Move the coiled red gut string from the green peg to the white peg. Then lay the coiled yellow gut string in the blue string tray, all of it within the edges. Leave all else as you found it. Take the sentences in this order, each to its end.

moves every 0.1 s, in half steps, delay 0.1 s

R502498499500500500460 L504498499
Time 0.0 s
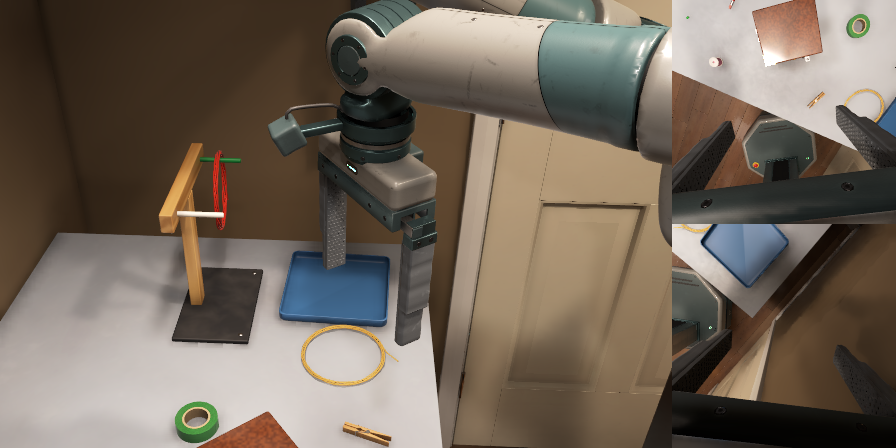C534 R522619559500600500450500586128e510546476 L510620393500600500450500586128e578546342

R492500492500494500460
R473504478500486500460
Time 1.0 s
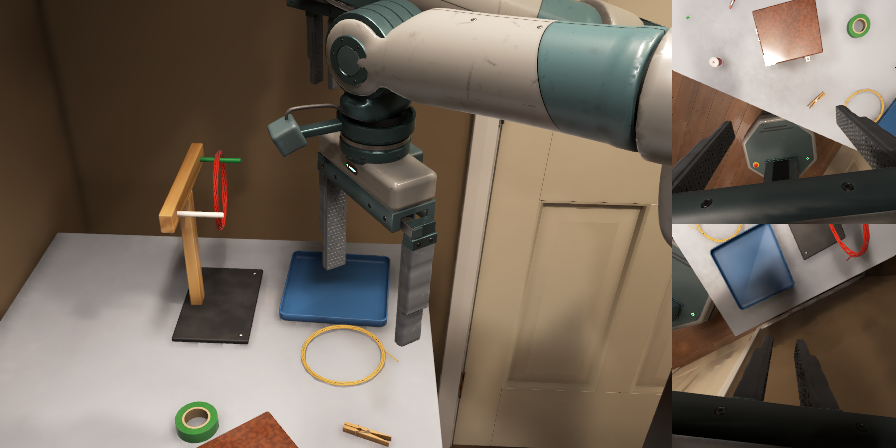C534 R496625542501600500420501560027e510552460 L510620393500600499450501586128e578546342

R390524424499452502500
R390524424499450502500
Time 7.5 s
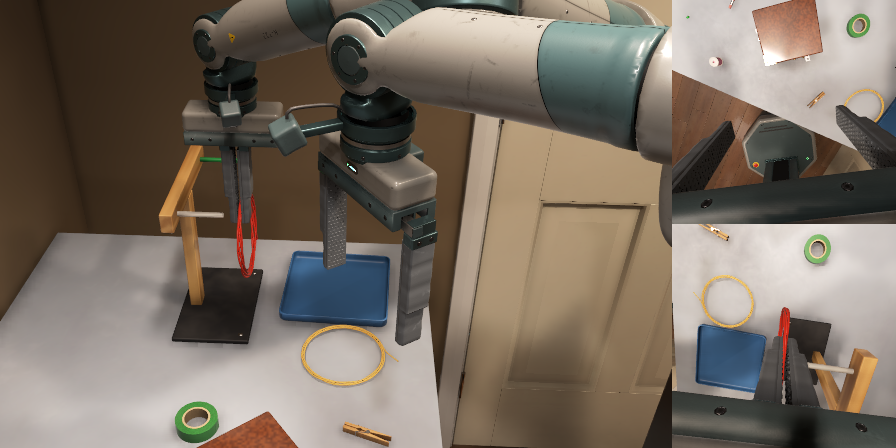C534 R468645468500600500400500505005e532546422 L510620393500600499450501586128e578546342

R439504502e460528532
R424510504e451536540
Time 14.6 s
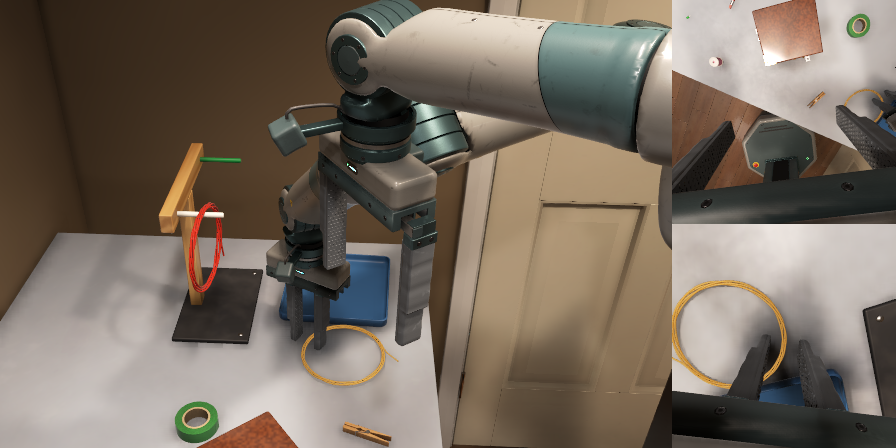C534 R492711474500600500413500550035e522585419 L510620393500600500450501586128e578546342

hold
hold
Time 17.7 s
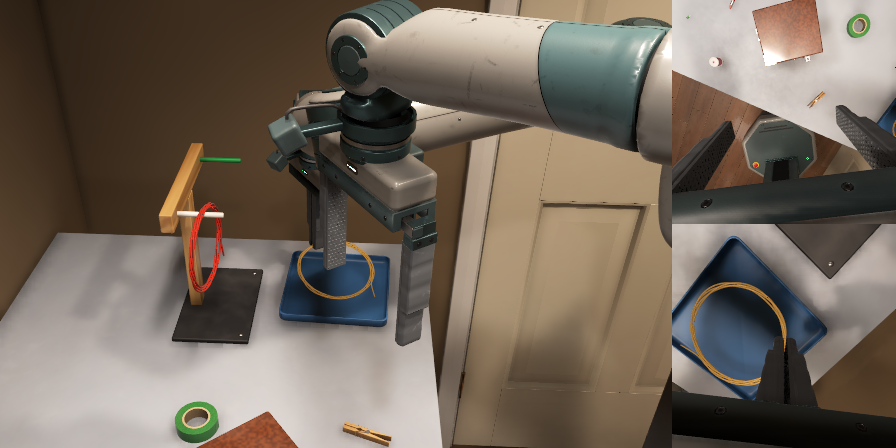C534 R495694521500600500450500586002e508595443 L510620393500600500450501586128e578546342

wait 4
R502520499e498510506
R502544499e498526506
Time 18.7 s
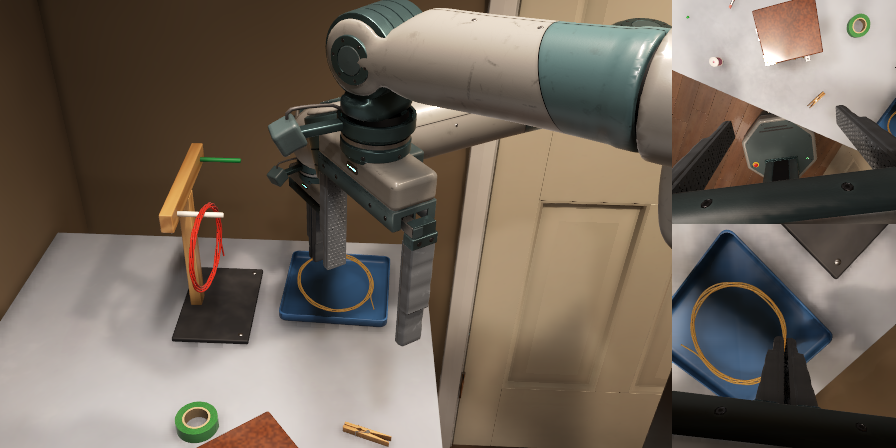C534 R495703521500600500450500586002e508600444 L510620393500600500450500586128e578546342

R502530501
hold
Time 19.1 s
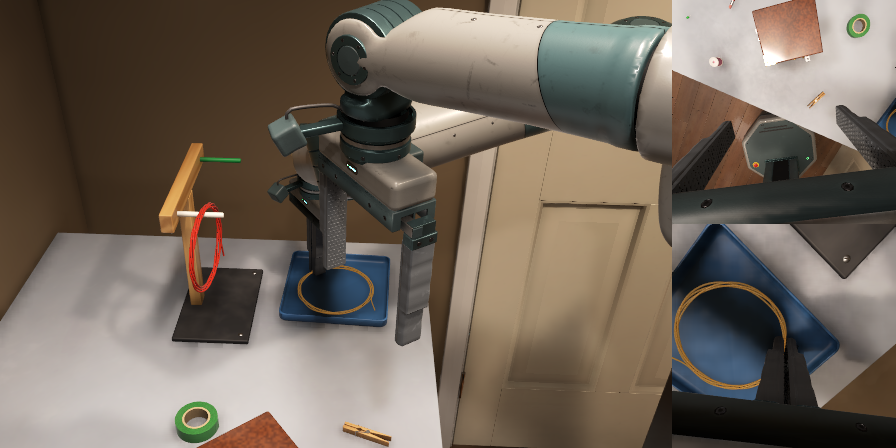C534 R495709521500600500450500586002e508605445 L510620393500600500450501586128e578546342

hold
R502498499500500500524
hold
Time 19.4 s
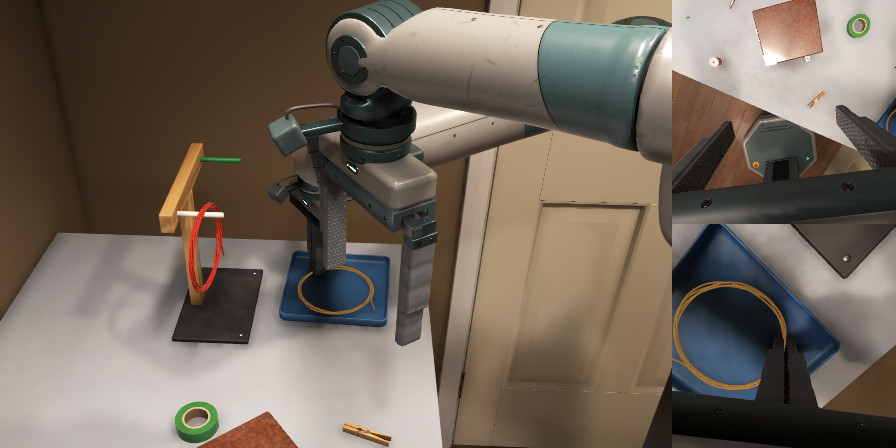C534 R495710521500600500450500586002e508605445 L510620393500600500450501586128e578546342

hold
hold
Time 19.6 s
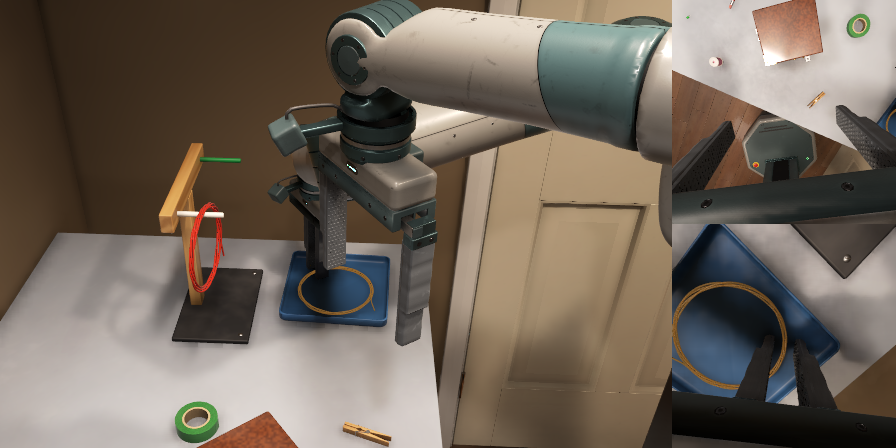C534 R495710521500600500450500586026e508605445 L510620393500600500450501586128e578546342

R502494499
R502476499
R502450499
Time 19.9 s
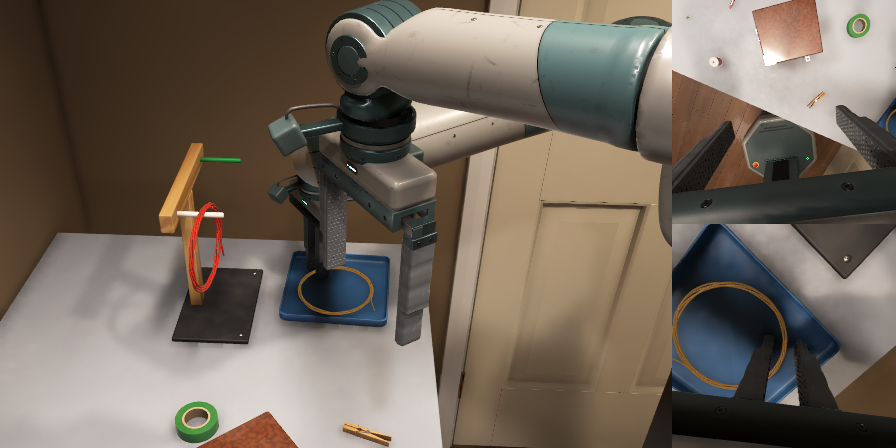C534 R495710521500600500450500586026e508605445 L510620393500600500450501586128e578546342

R502418501
R504396501
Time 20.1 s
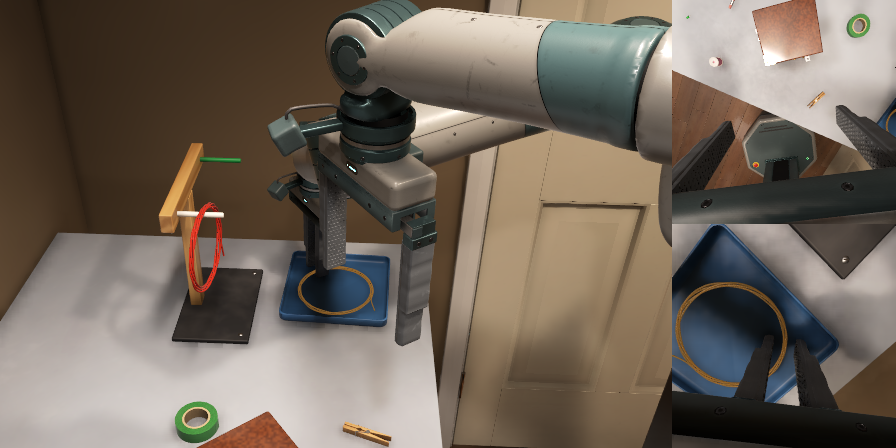C534 R495707521500600500450500586026e508603445 L510620393500600499450501586128e578546342

R504382501
R504380499
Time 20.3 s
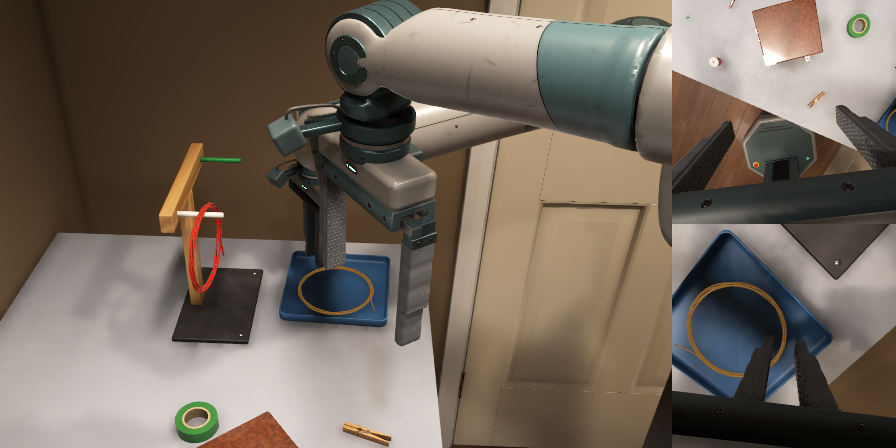C534 R495700521500600500450500586026e508598444 L510620393500600499450501586128e578546342

R504394499
R502416499
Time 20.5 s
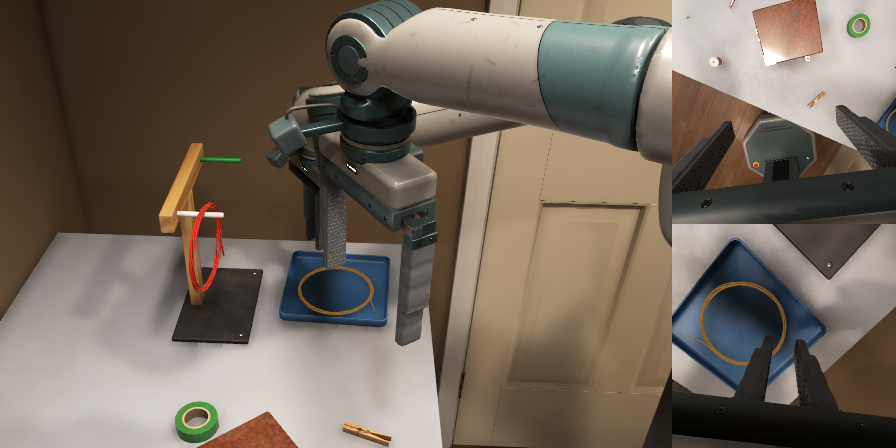C534 R495690521500600500450500586026e508592443 L510620393500600499450501586128e578546342

R504448499
R502472501
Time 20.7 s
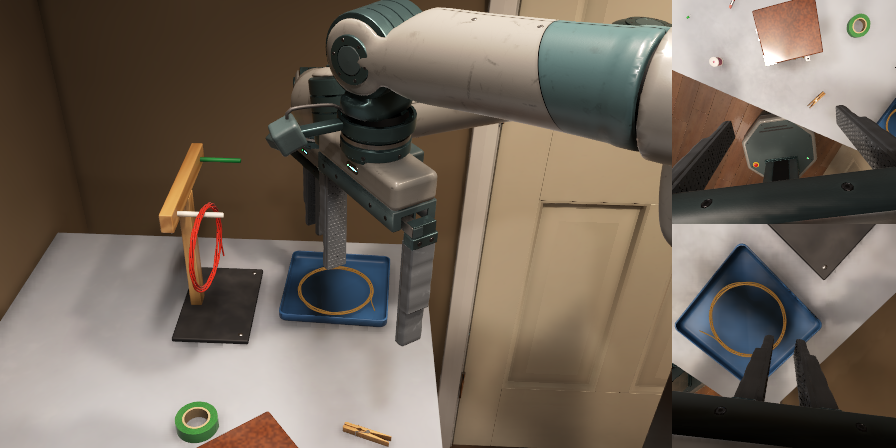C534 R495683521500600500450500586026e509587442 L510620393500600500450501586128e578546342

hold
hold
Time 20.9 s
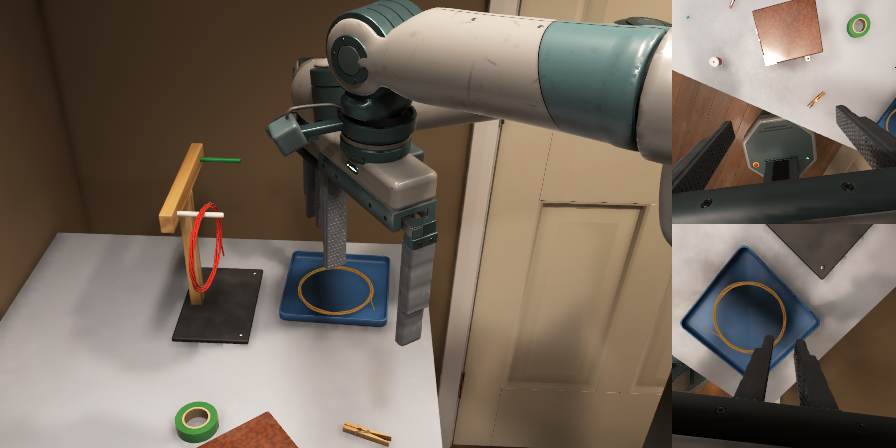C534 R495680521500600500450500586026e509585442 L510620393500600500450501586128e578546342

hold
hold
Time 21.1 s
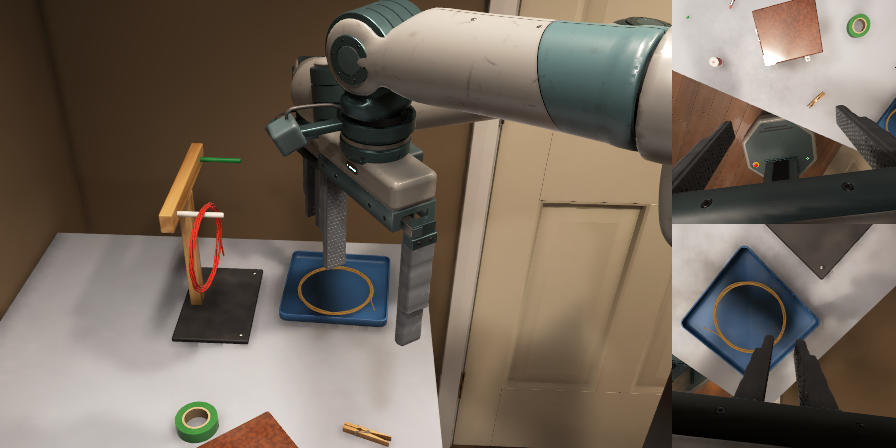C534 R495680521500600500450500586026e509584442 L510620393500600500450501586128e578546342

hold
hold
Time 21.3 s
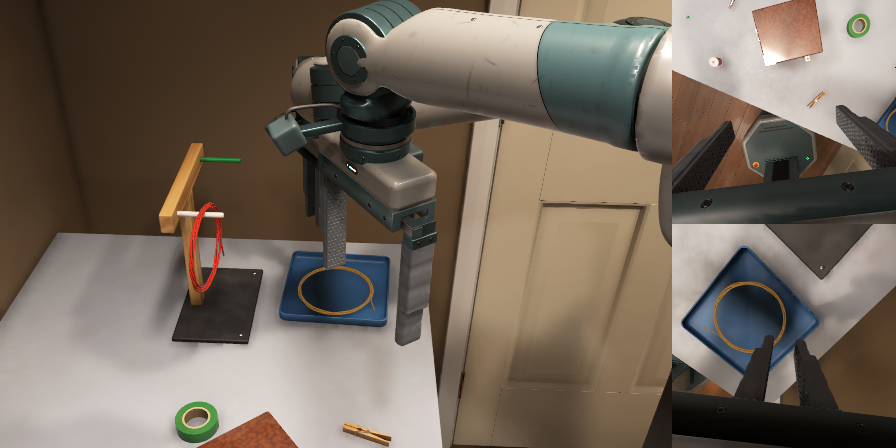C534 R495680521500600500450500586026e509584442 L510620393500600500450501586128e578546342

hold
hold
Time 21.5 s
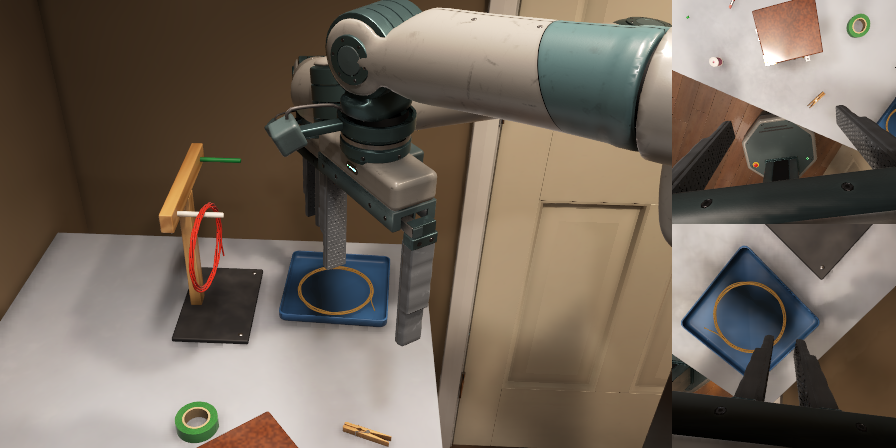C534 R495680521500600500450500586026e509584442 L510620393500600500450501586128e578546342

hold
hold
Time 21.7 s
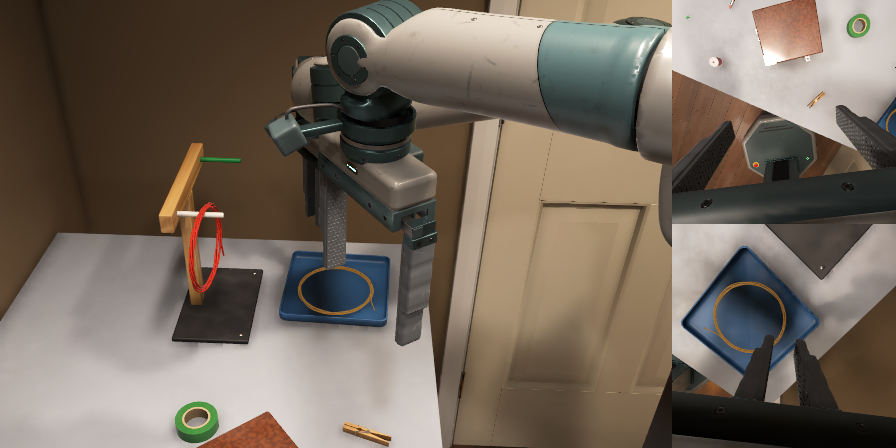C534 R495680521500600500450500586026e509584442 L510620393500600500450501586128e578546342

done
